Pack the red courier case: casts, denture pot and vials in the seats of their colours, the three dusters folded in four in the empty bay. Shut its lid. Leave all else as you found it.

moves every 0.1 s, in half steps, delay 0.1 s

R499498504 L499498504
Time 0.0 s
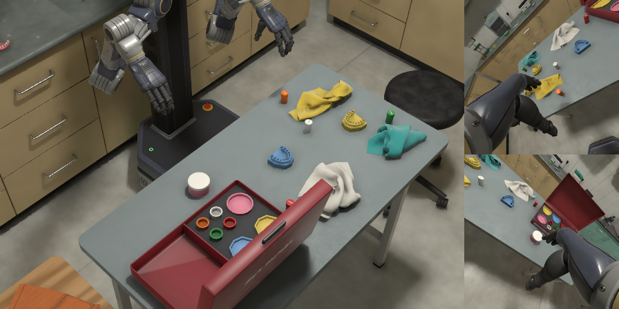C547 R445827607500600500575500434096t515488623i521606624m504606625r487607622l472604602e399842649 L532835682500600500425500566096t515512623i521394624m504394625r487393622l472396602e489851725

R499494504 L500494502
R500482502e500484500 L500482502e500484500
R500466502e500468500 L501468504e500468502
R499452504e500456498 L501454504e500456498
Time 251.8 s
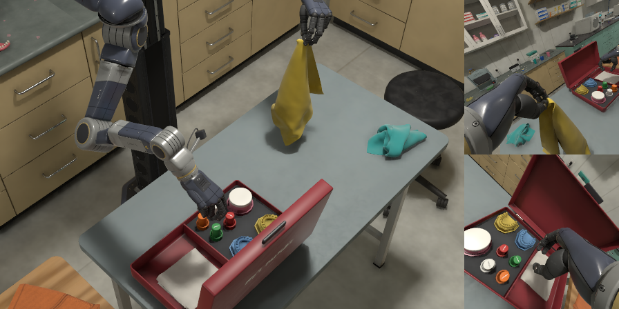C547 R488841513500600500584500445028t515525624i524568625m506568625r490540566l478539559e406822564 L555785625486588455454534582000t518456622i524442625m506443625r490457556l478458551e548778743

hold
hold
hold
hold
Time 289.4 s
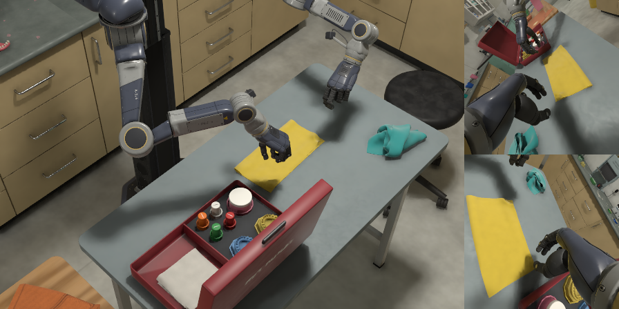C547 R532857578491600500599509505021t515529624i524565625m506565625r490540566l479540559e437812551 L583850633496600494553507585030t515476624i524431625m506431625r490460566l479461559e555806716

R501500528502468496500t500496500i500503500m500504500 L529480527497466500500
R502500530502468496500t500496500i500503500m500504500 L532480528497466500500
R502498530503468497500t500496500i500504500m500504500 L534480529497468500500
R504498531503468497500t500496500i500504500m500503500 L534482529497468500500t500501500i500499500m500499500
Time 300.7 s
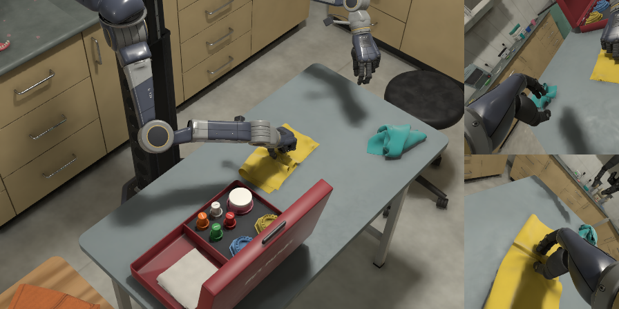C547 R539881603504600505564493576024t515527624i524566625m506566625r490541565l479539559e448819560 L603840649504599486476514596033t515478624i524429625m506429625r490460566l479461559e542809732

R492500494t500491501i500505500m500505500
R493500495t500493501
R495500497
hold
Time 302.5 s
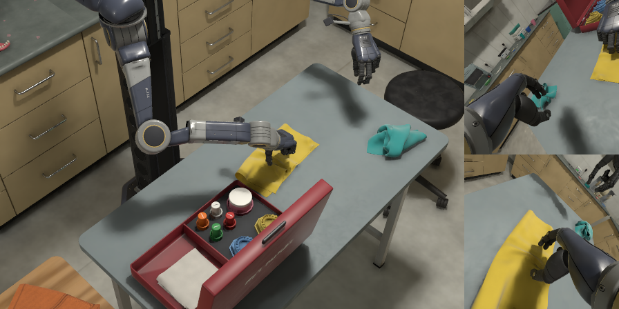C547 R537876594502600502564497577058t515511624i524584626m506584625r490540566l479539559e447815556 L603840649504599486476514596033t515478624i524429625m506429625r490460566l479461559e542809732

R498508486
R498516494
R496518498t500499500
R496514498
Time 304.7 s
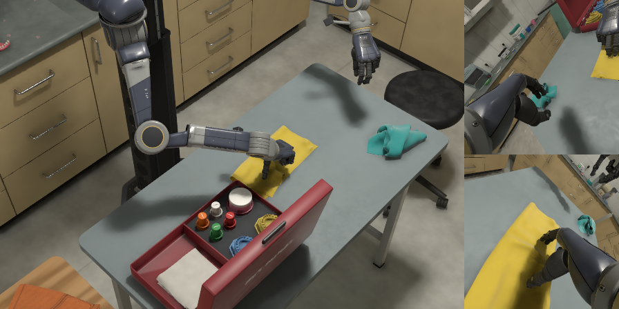C547 R536882589501600502564498577093t515492624i524600626m506600625r490540566l479539559e446817557 L603840649504599486476514596033t515478624i524429625m506429625r490460566l479461559e542809732

R493498495i500503499
R493500495t500499500m500503500
Rt500502501i500503499
hold
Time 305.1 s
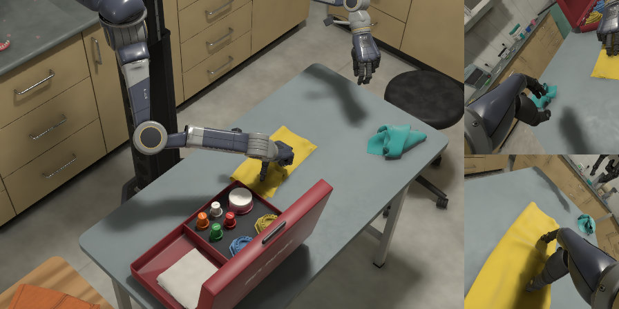C547 R535882588501600502564498577096t515486622i524603625m507605626r490540566l479539559e445817557 L603840649504599486476514596033t515478624i524429625m506429625r490460566l479461559e542809732

R497498500
hold
R497496500
R497490500
R496482501e499490490
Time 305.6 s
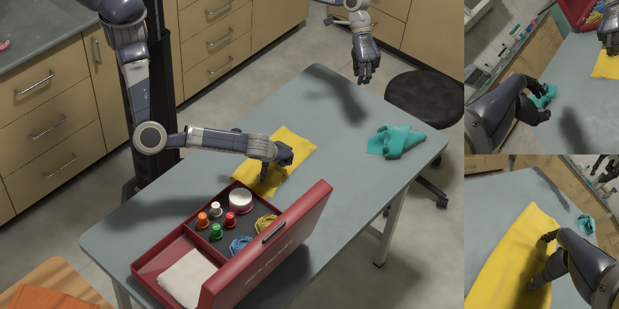C547 R535881588501600502564498577096t515489623i524603625m507605626r490540566l479539559e445817557 L603840649504599486476514596033t515478624i524429625m506429625r490460566l479461559e542809732

R497478503
R498480504t500503501i500497500m500496500
R497486505t500504501i500496500
R495494510t500507501i500493500m500492500
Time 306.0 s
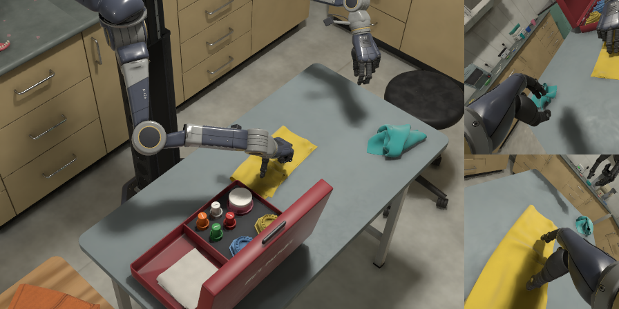C547 R535878588501600502564498577096t515489623i524602626m507605626r490540566l479539559e445815555 L603840649504599486476514596033t515478624i524429625m506429625r490460566l479461559e542809732

R495498512t500511501i500494499m500489500
R495498515498498501500t500512500m500489500
R496498517t500510500i500493499m500488500
R496498517t500509500i500490500m500493500
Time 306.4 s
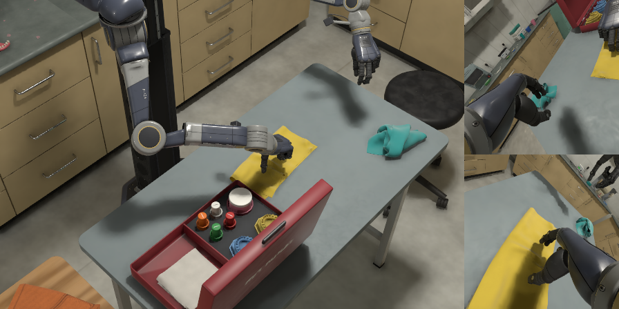C547 R534877591500600501564499577076t515502625i524592626m506592626r490540566l479539559e445816555 L603840649504599486476514596033t515478624i524429625m506429625r490460566l479461559e542809732

R495498515t500510500i500489500m500488500
R496498514t500509500i500489500m500492500
R496498511497498500500t500509500i500489500m500488500
R496498511t500509500i500495500m500494500
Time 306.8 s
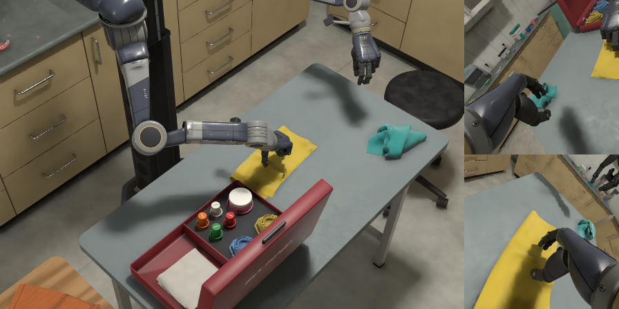C547 R534877594500600501563499577051t515513625i524579626m506579626r490540566l479539559e445816555 L603840649504599486476514596033t515478624i524429625m506429625r490460566l479461559e542809732

R497504508500500500500t500504500i500495500m500494500
R497510505t500504500
R497514503t500503499i500496499m500497499
R497518503t501509498i500494499m500495499r500501498l500500499
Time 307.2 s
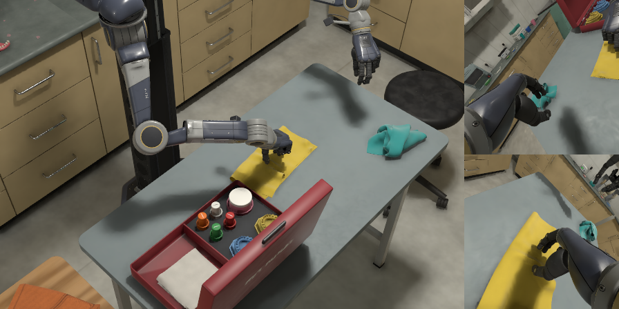C547 R534878596500600500563500578036t515521625i524572626m506571626r490540566l479539559e445816556 L603840649504599486476514596033t515478624i524429625m506429625r490460566l479461559e542809732

R497516503t500501500i500499500m500499500r500500501l500500501
R497512500i500502500m500501500r500500501
hold
R497500500
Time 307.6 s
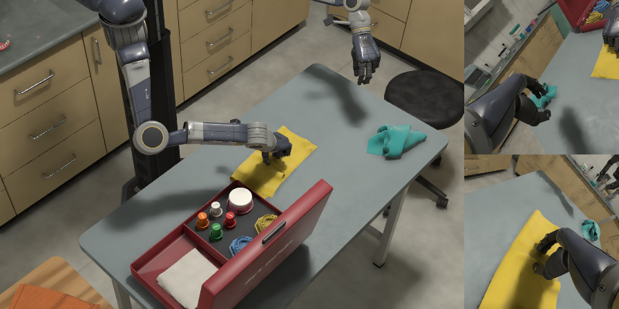C547 R534881596500600500563500578030t515524624i524569625m506569625r490540566l479539560e445818557 L603840649504599486476514596033t515478624i524429625m506429625r490460566l479461559e542809732

R497500500
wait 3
R497500500502500499500
Rt500502500i500497501m500498501
R495500497502500499500t500508499i500498500m500497500r500500499l500500499
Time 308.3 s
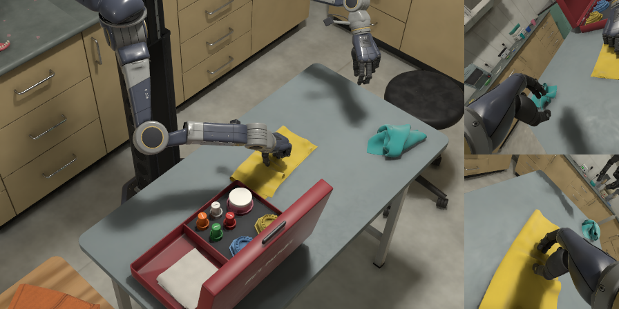C547 R534881596500600501563499578032t515524625i524570625m506570625r490540566l479539560e445818558 L603840649504599486476514596033t515478624i524429625m506429625r490460566l479461559e542809732

R493500495t501516496i499494499m500493498r500500497l500500497
R493500495t502523493i499490497m499489496
R493500495i499491498r500500497l501500497
R493500495t501510497i500494499r500500497e498496494
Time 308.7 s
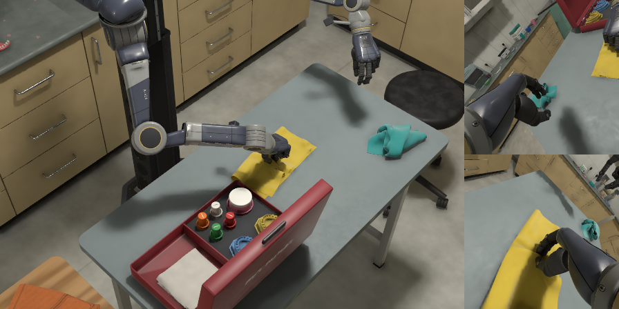C547 R533882595501600501563499578003t517543620i523562624m506560622r490540563l479539557e444818558 L603840649504599486476514596033t515478624i524429625m506429625r490460566l479461559e542809732

R493498495t500504499i500496499m500497499r500500497l501501498
R493498495t500504499i500495499m500497500r500500497l500500498
R493498495t500505499m500496500r500500497l500500498
R493498495i499494498m500496499l500500498
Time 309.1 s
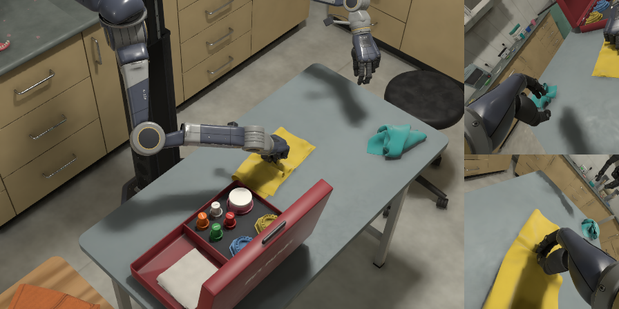C547 R532882594501600501563499578000t517547619i523559624m505557622r490540560l479540555e443818557 L603840649504599486476514596033t515478624i524429625m506429625r490460566l479461559e542809732

R493498495t500506498i499493498m500495499r500501498l500501498
R493498495t501507497l500501498
R493498495i499493498m500495498r499501498
R495498494t501508497i499493498m500495498r499501499l500501499
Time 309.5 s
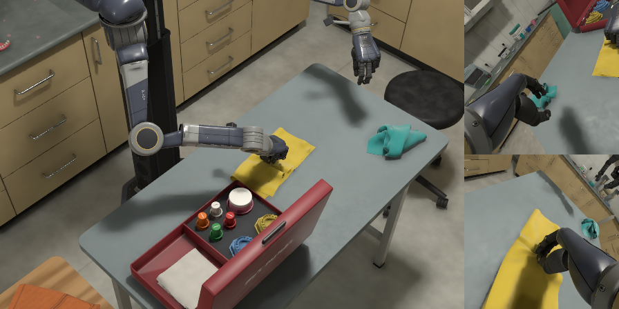C547 R531881593501600501563499578000t517547620i523559624m506556623r491541558l479541552e442818556 L603840649504599486476514596033t515478624i524429625m506429625r490460566l479461559e542809732

Rl500501499
R496500498i499493498m500494498r500502499
Rt501509497i499492498
hold
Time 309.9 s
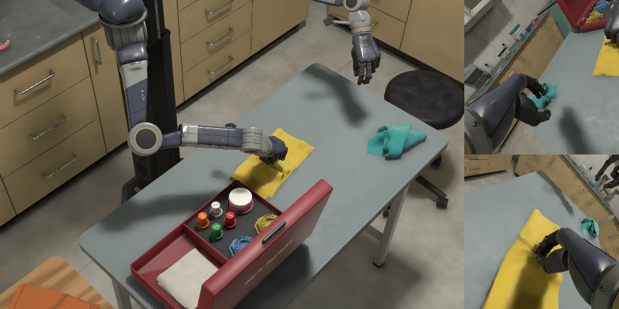C547 R531881593501600501563499578000t517547620i523558624m506556623r490542556l478542551e442818556 L603840649504599486476514596033t515478624i524429625m506429625r490460566l479461559e542809732

Rt501510496m500494497
Rt500511495i498491497m500493497
hold
R497498500
R497496500
R500492500m499493497
R500488500498500501500
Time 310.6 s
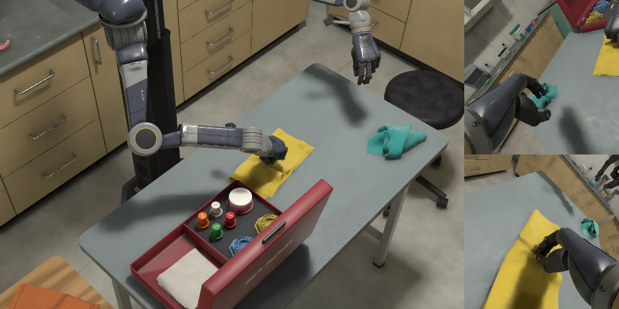C547 R531881593501600501563499578000t517547621i523557625m507555624r490543556l478542551e441818556 L603840649504599486476514596033t515478624i524429625m506429625r490460566l479461559e542809732

R498484501t501512495
R497480503
R500474503
R500474503
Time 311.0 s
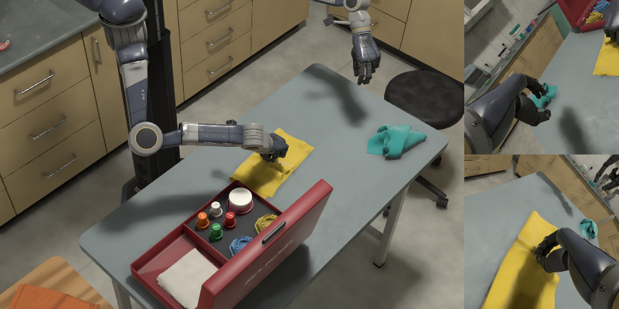C547 R531878593500600500563500578000t517547621i523557625m506555624r490543556l478542551e442817555 L603840649504599486476514596033t515478624i524429625m506429625r490460566l479461559e542809732

R500478503i498491497
R498486501
hold
hold
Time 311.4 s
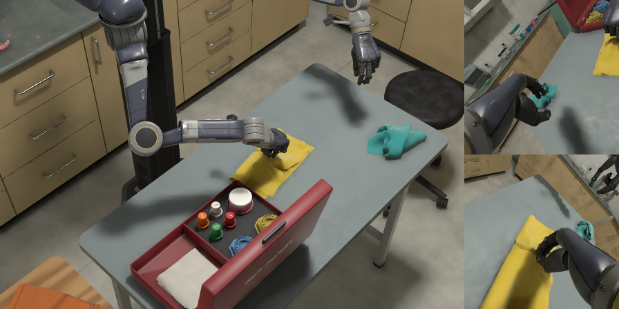C547 R531873593500600500563500578000t516546621i523557625m506554624r490543556l478542551e442815554 L603840649504599486476514596033t515478624i524429625m506429625r490460566l479461559e542809732

Ri499491496
hold
R497502500 L493500498500502500500
R497508500 L484504490503510500500
R497516500 L472510480504516502500t500499500
R496522498e503502503 L459514472504518502500e508498491
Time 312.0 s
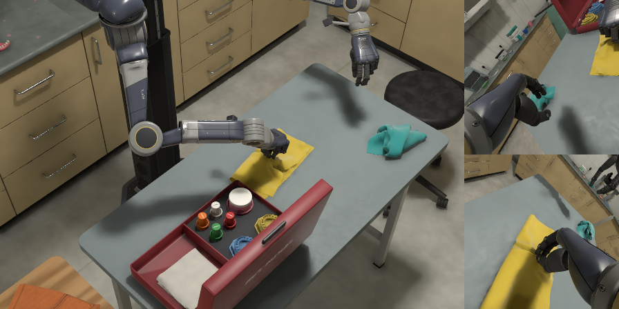C547 R531875593500600500563500578000t516546621i523557625m506554624r490543556l478542551e442816554 L601841648503599487481513597033t515478624i524429625m506429625r490460566l479461559e542809732

R496524498 L450518464504518499500t500498500e505502490
R496522498 L443520460504518499500t500499500i500501500m500501500e504508489
R496516498t501512495 L440524457503518500500t500499500e504512483
Rt500505498i499495498m500497498r500499502l501499502 L439526458503518500500t501494499i500503500m500503500r500500498l500500499e503512482
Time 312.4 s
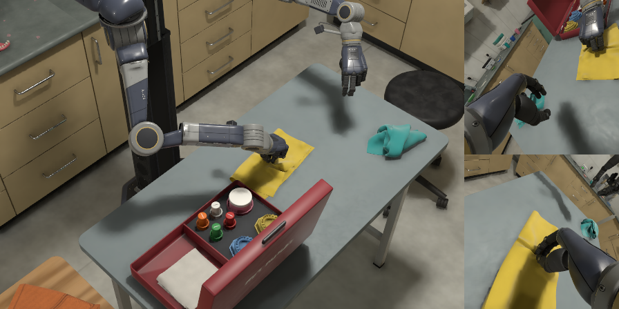C547 R531880593500600500563500578000t516546621i523557625m506554624r490543556l478542551e442817555 L590845640501599490494510599031t515476624i524430625m506430625r490460566l479461559e543810730

Rt499492501i500502500m500504500r500499504l501499503 L439526458503518500500t500499500i499500500m501500500r500499500l500500501e504512480
R498500501t499483503i500507501m500510501r500498509l501498507 L443526462503518500500t500501500i500501500m500500501l500500501e507510481
Ri500506501m500508502 L447526464503520500500i500499500m500499500r500500501
Rt499484501i500510500m500511501l500499504 L452528470504520499500
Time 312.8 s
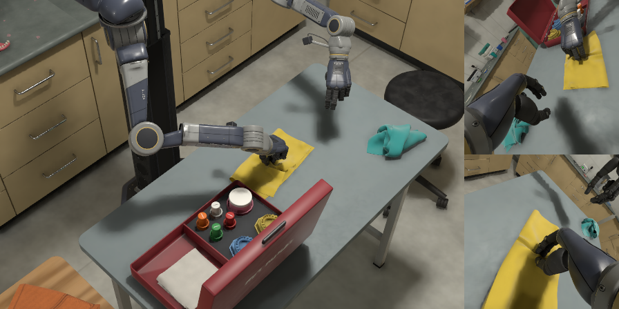C547 R531881593500600500563500578011t516535624i523561625m506561625r490541563l479540556e442817556 L578852631499600492508508599029t515475624i523431625m507430626r490459566l479461560e544812726

R497494500t500491500i500507500r500500502 L455530473504522499500
R497482497t500495500l500500501 L455532476504522499500
R496470493l500500501 L456534477504522499500
R496466490 L456536477504522499500
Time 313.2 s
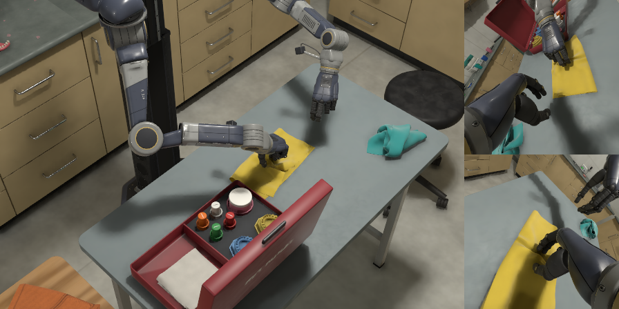C547 R531878592500600500563500578030t515524624i523569625m506569625r490540566l479539559e442817555 L568859625499600496525504597030t515476624i524430625m506430625r490460566l479461560e545814721

R497470487 L457536479504522499500
R497482481498500501500 L460536482503524497500
R497490476 L464536484503524497500e513500475
R498494470498500501500 L471536485504522499500
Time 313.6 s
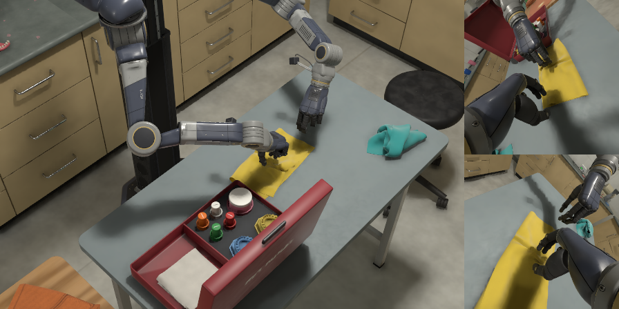C547 R531873589499600500563501578030t515524624i523569625m506570625r490540566l479539559e441814553 L560867620500600499542501591030t515476624i524430625m506430625r490460566l479461560e546816716

R497496466 L478534490504518499500
R497498466498500501500 L483532493502510499500
R496496469 L490532498500504500500
R496496474497500503500 L493532501
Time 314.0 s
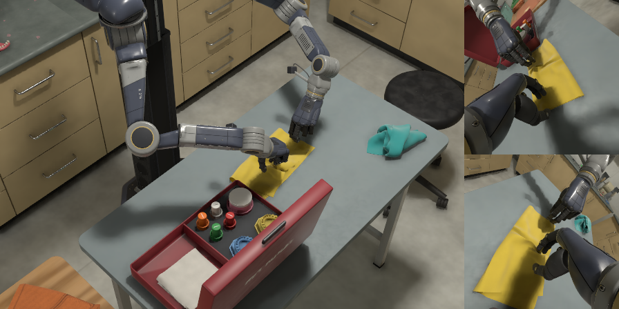C547 R530872581499600499563502578030t515524624i523569625m506570625r490540566l479539559e441813552 L556875618501600502551498586030t515476624i524430625m506430625r490460566l479461560e548817711

R498498483 L493532501
R499498493 L494526500
L497518500
hold
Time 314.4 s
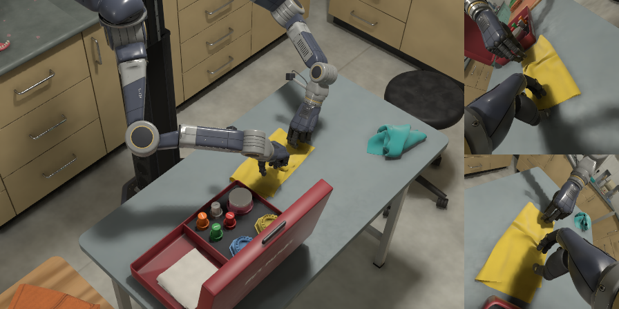C547 R530872578497600498563503578030t515524624i523569625m506570625r490540566l479539559e441812551 L555881618500600502552499586030t515476624i524430625m506430625r490460566l479461560e546820710

L500502503
L505502509i500500501m500500501
L510502515
L516504521
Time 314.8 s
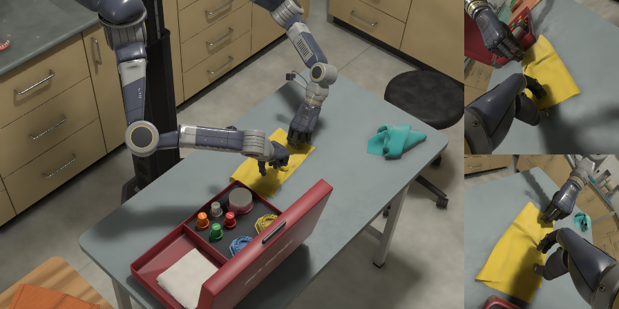C547 R530872578498600498563503578030t515524624i523569625m506570625r490540566l479539559e441812551 L555881619500600501552499586030t515476624i524430626m506430625r490460566l479461560e545820710

L518504524
L520504525e505492512
Re502494496 L520504525
L516504521
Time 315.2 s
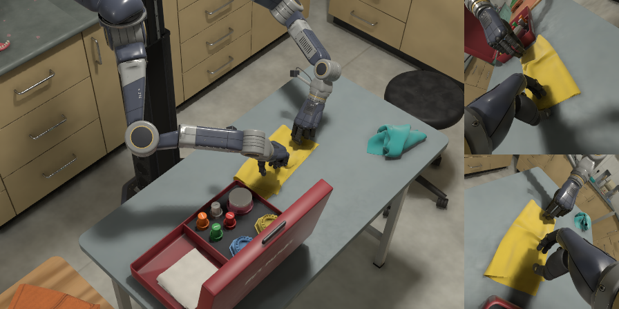C547 R530872578498600498563503578030t515524624i523569625m506570625r490540566l479539559e441812551 L559881623500600501552499586030t515476624i524430626m506431626r490460566l479461560e545819713

L512504516i501501499
L506504510
hold
hold
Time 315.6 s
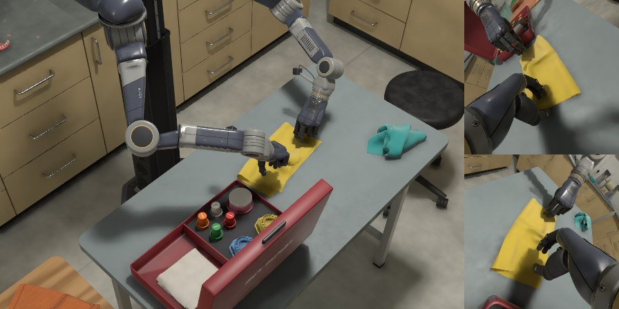C547 R530872578498600498563503578030t515524624i523569625m506570625r490540566l479539559e441811551 L561882625500600501552499586029t515476624i524431625m506431625r490460566l479461560e545819714

hold
Li499500500
R498500501
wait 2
R499512496494500502500
R498524489490500506500 Li500500501
R497528487489500509500 Lm500499500
R497526487491500508500
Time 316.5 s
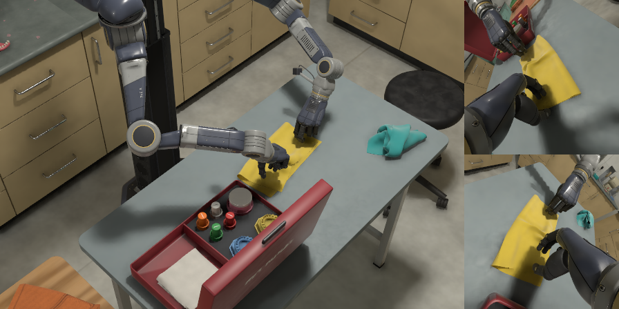C547 R530875577495600494563508577030t515524624i523569625m506570625r490540566l479539559e443811551 L561882625500600501552499586029t515476624i523431625m506431625r490460566l479461560e545819714

R499518493494500505500
R499512496
R499510498
R498510501
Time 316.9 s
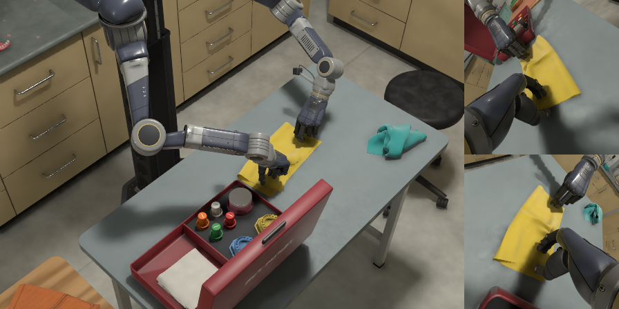C547 R530879575491599489562514577030t515524624i523569625m506570625r490540566l479539559e445811551 L561882625500600501552499586030t515476624i524431626m506430625r490460566l479461560e545819714

R498506501
hold
R493500498
R488500495 Lm499500501
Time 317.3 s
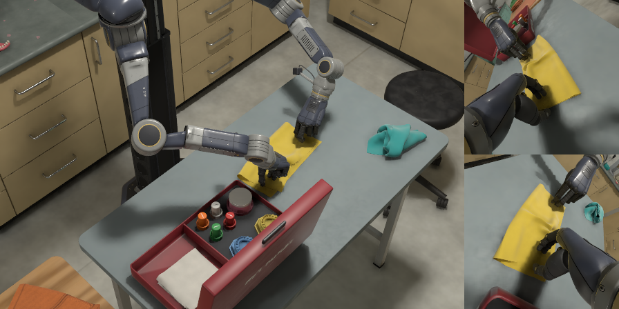C547 R530881575491599489562514577030t515524624i523569625m506570625r490540566l479539559e445811552 L561881625500600501552499586030t515476624i524431626m506430625r490460566l479461560e545819714

R486500493
R485500492
R485500492
R486500493i501500500
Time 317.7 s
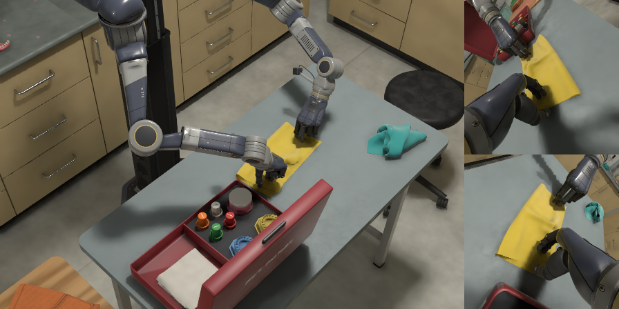C547 R527881573491599490562514577031t515524624i523569625m506570625r490540566l479539559e443812552 L561881625500600501552499586029t515476624i523431626m506431626r490460566l479461560e545819714

R486500493 Li501499499m501500500
R485500495e489496494
R486500493
R486500493
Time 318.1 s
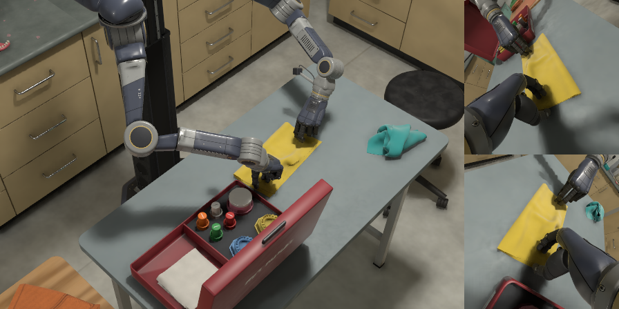C547 R524881572491599490562514577031t515524624i524570625m506570625r490540566l479539559e440812551 L561882625500600501552499586030t515476624i524431625m506431625r490460566l479461560e545819714

hold
Ri499499500 Li500499501
hold
hold
R499490498 L500492503
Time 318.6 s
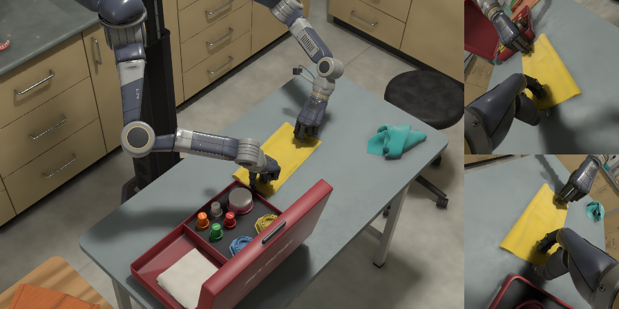C547 R523881571491599490562514577031t515524624i524570625m506570625r490540566l479539559e438812550 L561882625500600501552499586030t515476624i524431625m507431625r490460566l479461560e545819714

R498478501 L500480503i499500500
R500472503 L500468503
R500474506t500496500i500504500m500504500 L498460504500498500500i500501500
R503480516503498497500 L508456509497490500500
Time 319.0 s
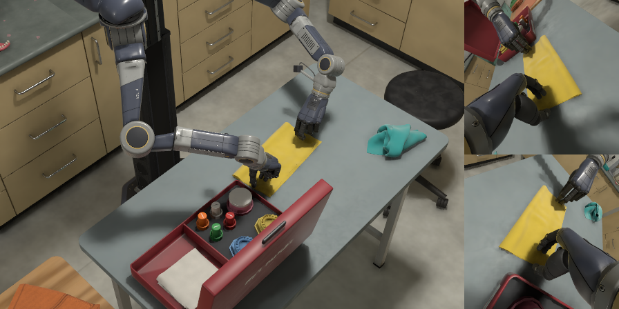C547 R523877571491599489562514577030t515524624i523569625m506570625r490540566l479539559e438811549 L561878626500600501552499586030t515476624i523430625m507431626r490460566l479461560e546818715

R511488528505498496500i500504500 L519454515497482500500
R517494541505498496500t500495500i500505500m500504500 L530454522496478501500
R521494548505498496500t500496500e522502507 L538454525496476501500e498484525
R523494554506498495500t500494500i500506500m500506500e524502509 L544452528497476503500
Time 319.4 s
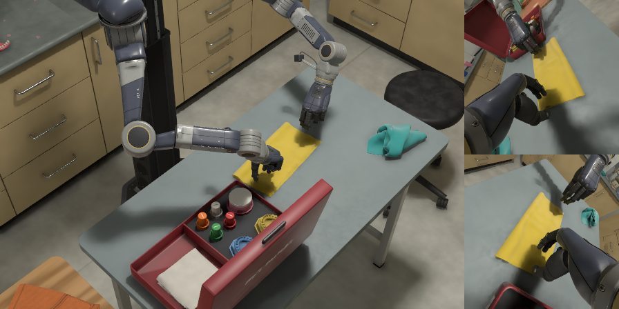C547 R525874576493599492562511578040t515519624i523574625m506574625r490540566l479539559e439811550 L565868628500600499541501591030t515476624i524431626m507431626r490460566l479461560e545816720

R523496554506498495500t500497500i500503500m500503500e525506510 L548452530497478503500
R522496550506498495500t500493500i500507500m500507500 L548454530496478501500
R520498544505498496500 L545456527496478501500
R516504536505498496500 L547460526496480501500
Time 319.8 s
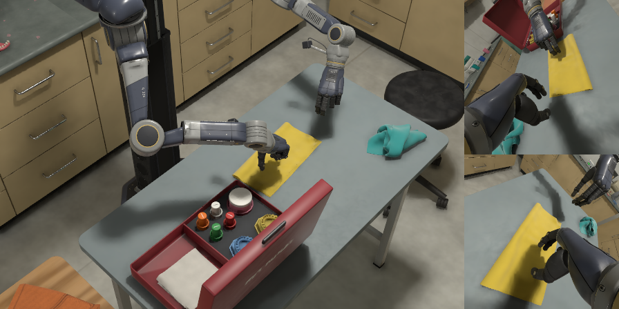C547 R531873588496600496561505579052t515514624i524580626m506580625r490540566l479539559e445812552 L576858635499600496525504597030t515476624i524431626m507431626r490460566l479461560e544812726

R511510530 L549464526494482500500
R508516525503500497500 L551466524494484500500
R507518517505500496500 L552466523494484500500e511482506
R502520509 L551468522494482500500e511480506
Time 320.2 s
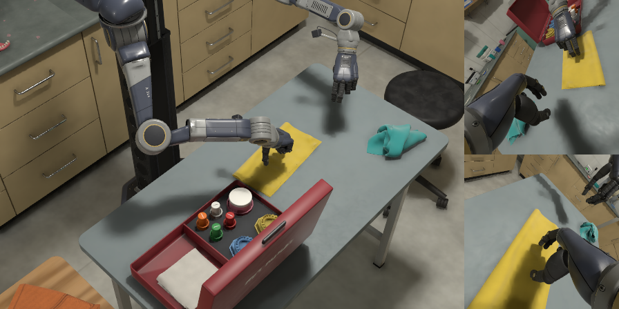C547 R534876595498600499560502580060t515510624i524584625m506584625r490540566l479539559e448814555 L587850640499600492510508599030t515476624i524431626m507431626r490460566l479461560e544810728

R497522503 L547470520494482500500
R496520501 L536474516494484500500
R497516500 L526482512496484501500
R499510498 L514490507497490500500
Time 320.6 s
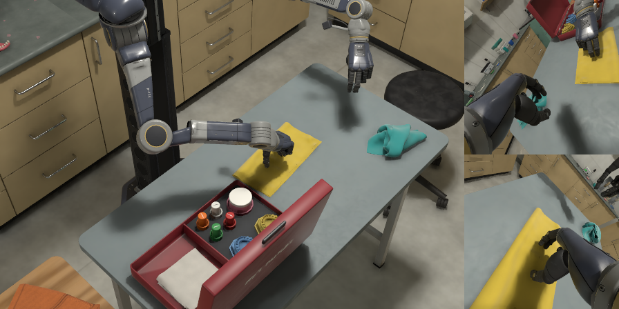C547 R535880597499600500560500580060t515510624i524584625m506584625r490540566l479539559e448816557 L598843644500599487498513599030t515476624i524431626m507431626r490460566l479461560e545807730

L503496503
hold
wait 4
Rm501501501 L496500498
hold
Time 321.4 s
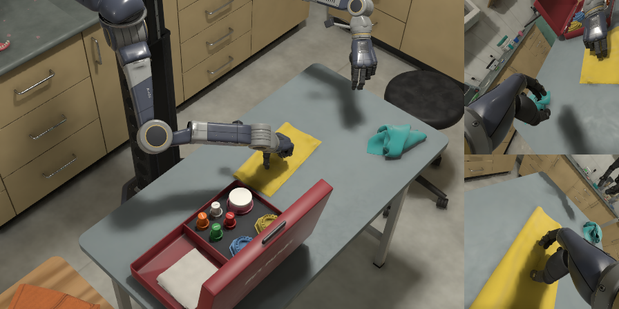C547 R535882596500600500560500580060t515510624i524584625m506584625r490540566l479539559e448817558 L600842645501599486493514599030t515476624i524431626m507431626r490460566l479461560e545807730

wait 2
Rt500502500m500499500
Rt501510500i500496500m499495499r500500499l500500499
Rt501518498i500492499m499491498r500500497l500500497
Rt501523497i499488499m499489498l501500497
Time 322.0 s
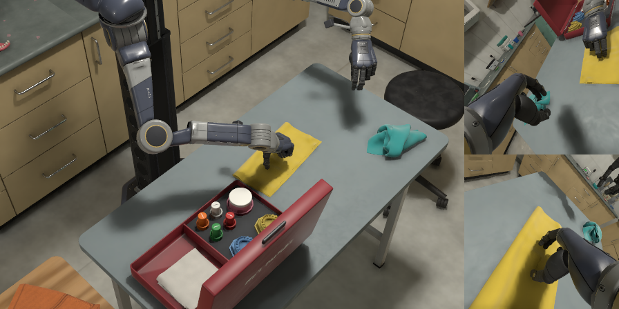C547 R535882596500600500560500580056t515512624i524583625m507583625r490540566l479539559e448817558 L600843645501599486493514599030t515476624i524431626m507431626r490460566l479461560e545807730

Rt501519496i499488499m500489498r500500497
Rt501513497i499490499m500491499r500500497l501501498
Rt501509498i500491499m500491499l501500498
Rt500505499i500493499m500494500r500500497l500500498
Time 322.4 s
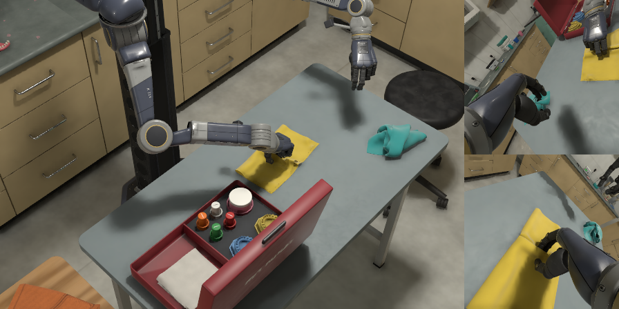C547 R535882596499600500560500580019t516536621i523570624m506569623r490540562l479540556e448817558 L600843645501599486493514599030t515476624i524431626m507431626r490460566l479461560e545807730

Rt500506499i500493499m500494500l500500498
Rt500505499i500494499m500495499r500501497l500500498
Rt500506498i500495499m500494499l500501498
R497498500t500507498i500494499m500494499r500501498
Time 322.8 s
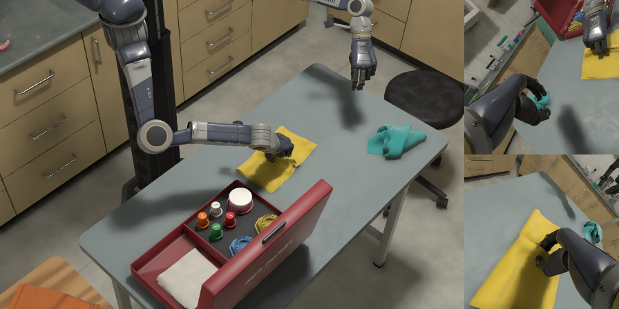C547 R535882596499600500560500580005t517542620i523562623m506561623r490541559l479540553e448817558 L600843645501599486493514599030t515476624i524431626m507431626r490460566l479461560e545807730

R497498500r499501498l500501499
R497498500t501508498i499494499m500495499l500501499
Rt501509497i499494499m500494498r500501499
Rt501510497i499493499r500501499
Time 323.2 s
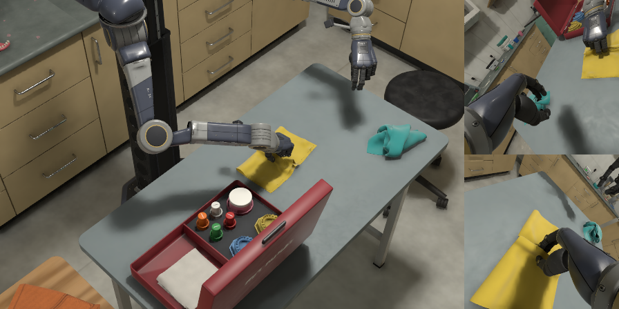C547 R535881596499600500560500580002t516542621i523560624m506559623r490542556l478541551e448817558 L600843645501599486493514599030t515476624i524431626m507431626r490460566l479461560e545807730

Ri499493498m499493498
Rt501511496i499492498
Rt501512496
Rm500493497
Ri499491497m500492497
R496500501t501513495
R496494501
R497486500m500492496
